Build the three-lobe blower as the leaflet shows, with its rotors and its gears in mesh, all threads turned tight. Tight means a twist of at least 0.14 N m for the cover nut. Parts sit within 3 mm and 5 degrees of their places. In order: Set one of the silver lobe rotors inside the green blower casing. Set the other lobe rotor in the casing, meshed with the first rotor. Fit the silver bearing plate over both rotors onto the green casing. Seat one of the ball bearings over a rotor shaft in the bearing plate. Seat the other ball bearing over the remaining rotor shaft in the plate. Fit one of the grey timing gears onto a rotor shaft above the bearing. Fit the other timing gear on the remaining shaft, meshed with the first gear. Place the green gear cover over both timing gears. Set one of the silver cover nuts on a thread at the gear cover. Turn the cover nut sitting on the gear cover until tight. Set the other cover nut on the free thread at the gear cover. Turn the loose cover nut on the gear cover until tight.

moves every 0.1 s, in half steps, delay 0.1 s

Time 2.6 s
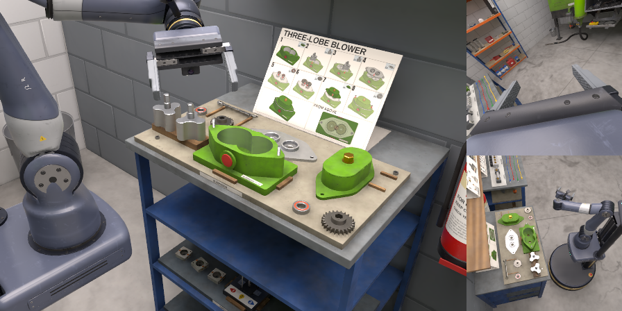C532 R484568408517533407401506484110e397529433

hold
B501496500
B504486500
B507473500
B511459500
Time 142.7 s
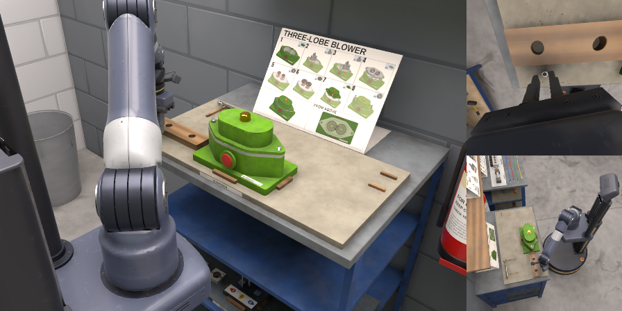C532 R442662543499600500587501451021e448554473

R502522497
R502516497
R501508498
hold
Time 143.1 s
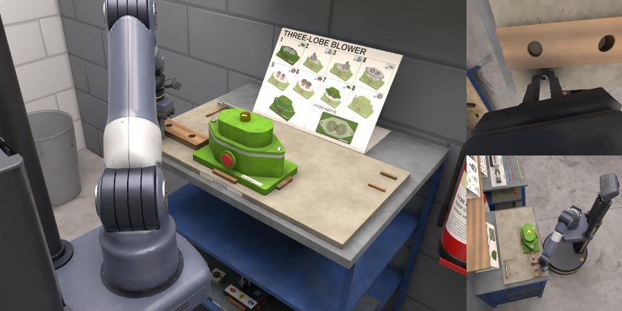C532 R442666543500600500587500450021e447556474

hold
R501498498500500500479
hold
hold
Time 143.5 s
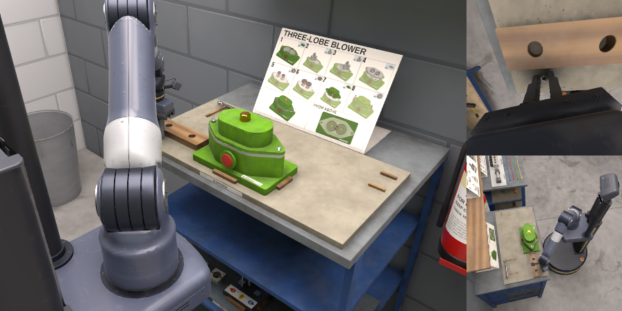C532 R442666543500600500587500450015e447556475

hold
hold
hold
R499484497
R504470493500502500500
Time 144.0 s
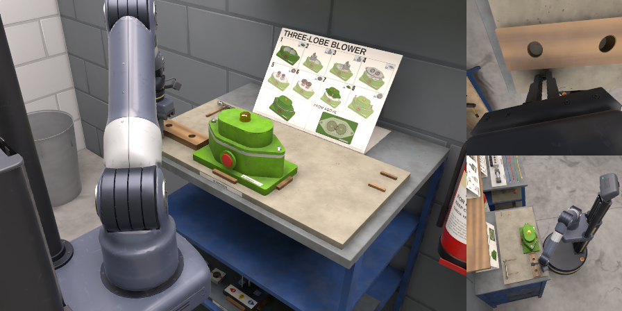C532 R442665543500600500587500450012e447555474

R525454482500504500500
R548444466500506500500
R563438456500510500500
R573436448498512499500
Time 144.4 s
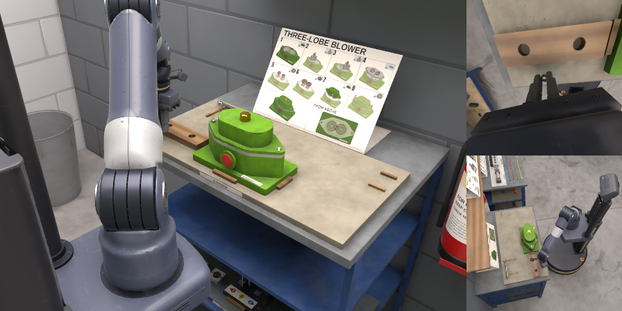C532 R450654537500600501584500446012e452548466

R576436447498512499500
R576436447500514500500
R577436446499516502500
R574440446497516501500
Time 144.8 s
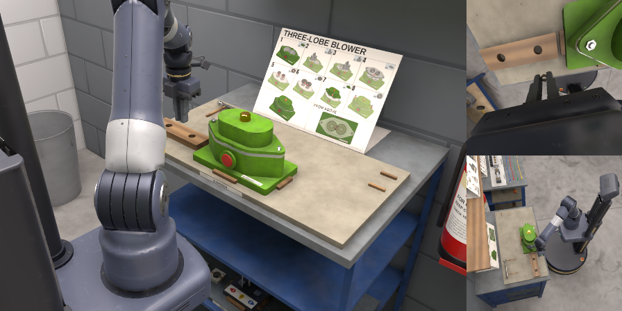C532 R467641526499600500578501438012e458539452

R576438447498516499500
R576438447498516499500
R577436446498516499500
R577438446498518499500
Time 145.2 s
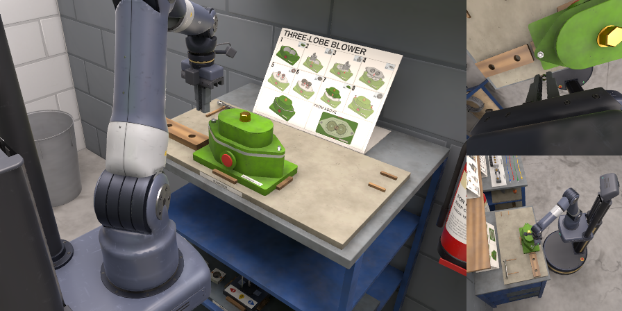C532 R483627515499600499570500429012e462534440

R573438448500518500500
R575438449500520500500
R575440449498520499500
R576442447498520499500
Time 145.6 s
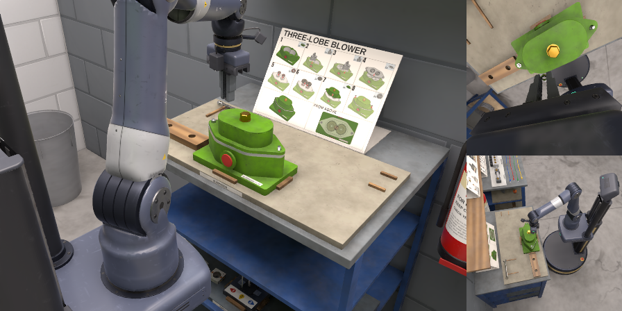C532 R499614504499600499559500419012e464531431

R577450446500520500500
R574464446500520500500
R571488451498520499500
R567510454498518499500
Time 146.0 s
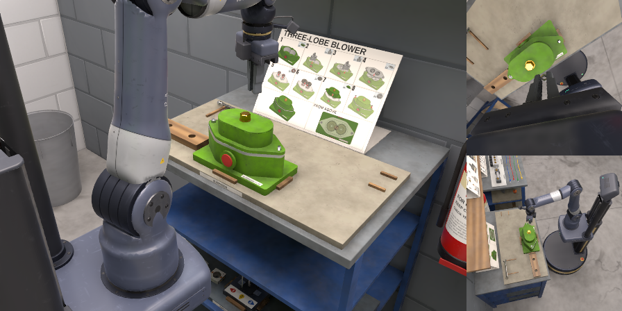C532 R515606493499600500546500411012e466531426

R554534464500514500500
R540552472500510500500
R526560483500506500500
R516562489500504500500
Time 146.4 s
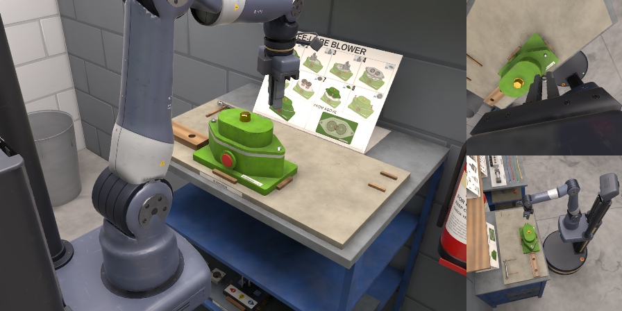C532 R525616487498600500538500408012e470532427

R509560493
R505558496
R502556497501502498500
R501552498
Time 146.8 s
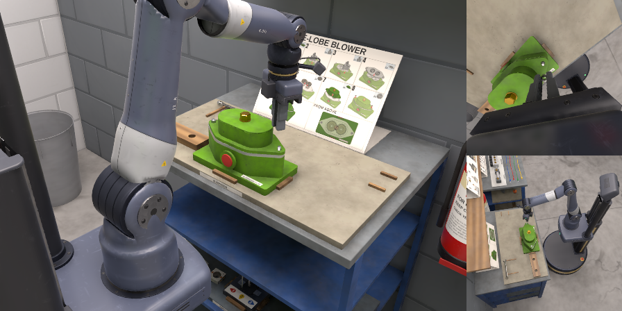C532 R526629486498600500537500407012e474533431

R500542500
R500532500
R499518497
hold
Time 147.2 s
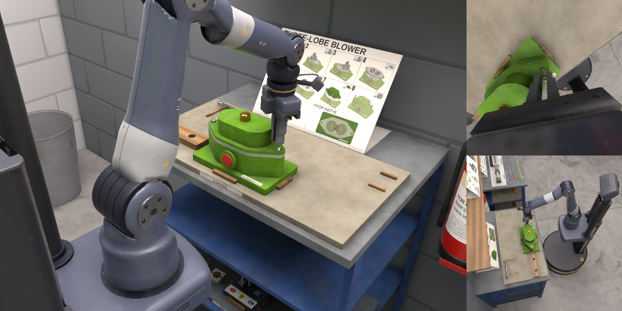C532 R526637486498600500537500407012e476534433

hold
R500498500
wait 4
R503504499
R505508503498498499500
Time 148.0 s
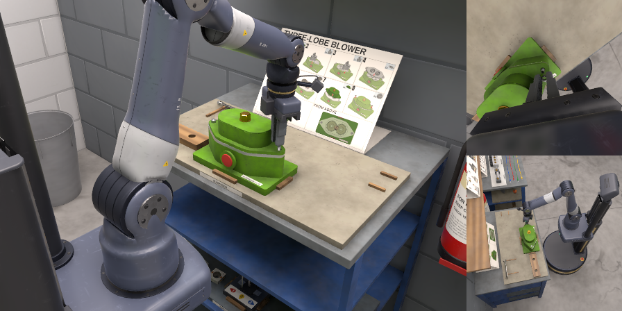C532 R526637486499600500537500407012e476534433

R507510504
R505510503501500498500
R503510499
R501508498
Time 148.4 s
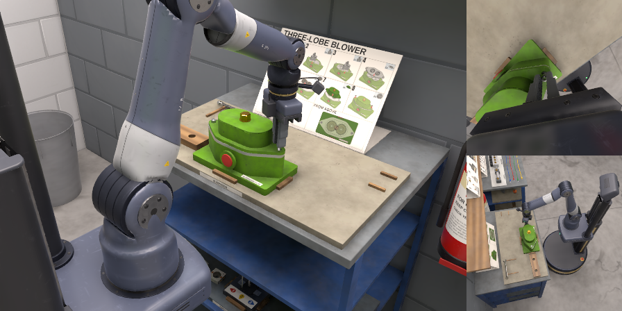C532 R527639487499600499537500407012e478535435

R500506500
R498506499500508500500
R499504497500546500500
R501500498500586500500
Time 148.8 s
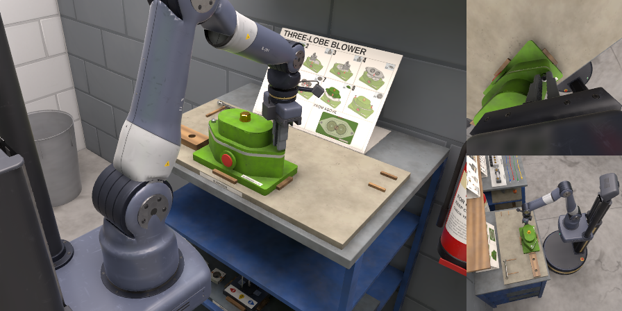C532 R527641487500600500531500405012e478535435

R501500498500606500500
R501500498500608500500
R501500498500610500500
R501500498500610500500
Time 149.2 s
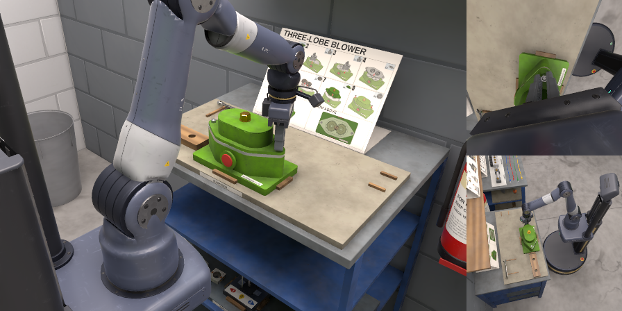C532 R527641487499600499456499410012e478536435

R501500498500612500500
R501500498500612500500
R499500497500610500500
R499500497500610500500
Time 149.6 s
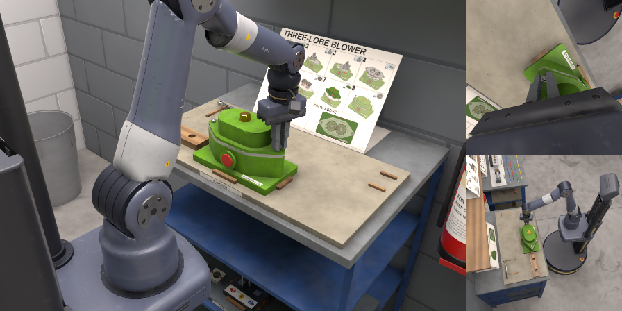C532 R527641487499600499404499473012e478536436

R499500497500608500500
R499500497500610500500
R499500497500610500500
R499500497500612500500
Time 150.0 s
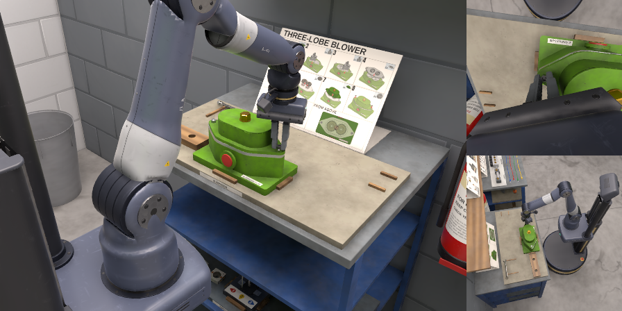C532 R527641487499600499414500552012e478536435

R499500497500610500500
R499500497500610500500
R499500497500610500500
R499500497500612500500
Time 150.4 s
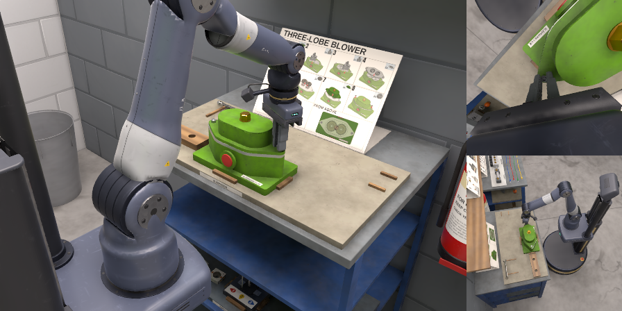C532 R527641487499600500480500598012e478535435

R499500497500610500500
R499500497500608500500
R499500497500612500500
R499500497500610500500
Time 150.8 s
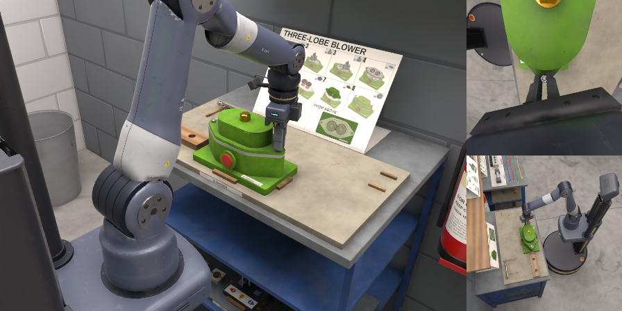C532 R527641487499600500550501587012e478535435

R499500497500610500500
R499500497500610500500
R498500499500610500500
R498500499500602500500
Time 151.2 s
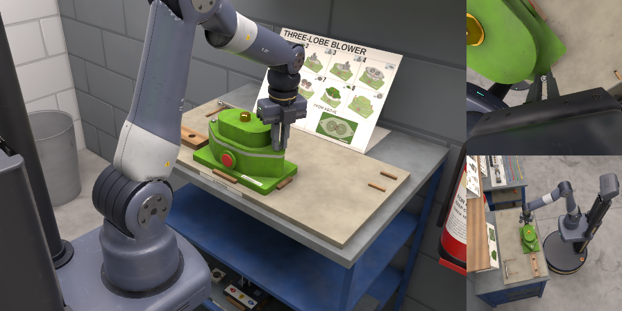C532 R527641487499600500599501513012e478535435

R498500499500566500500
R499500497500524500500
hold
hold
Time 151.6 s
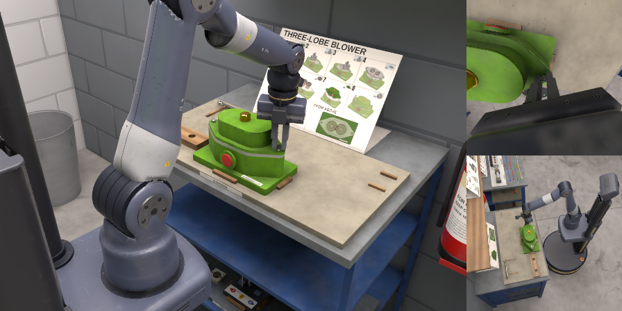C532 R527641487500600500596500473012e478535435

R498500499500500500510
R498500499500500500509
hold
hold
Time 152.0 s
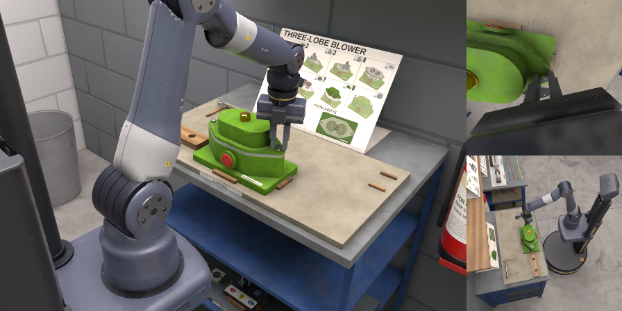C532 R527641487500600500596500473021e478535435

R501498498500472500500
R502498497500426500500
R502498497500396500500
R501498498500386500500
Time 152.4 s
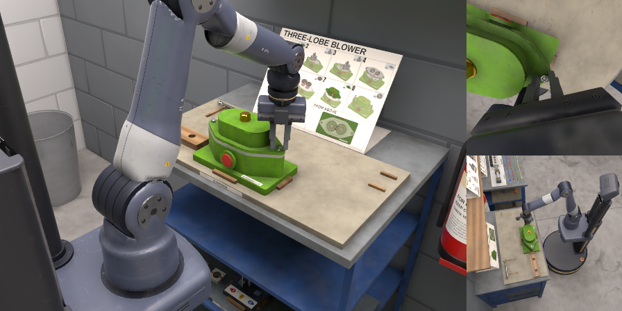C532 R527641487499600500600501498021e478535435

R498498499500384500500
R498500499500382500500
R499500497500384500500
R501498498499384502500
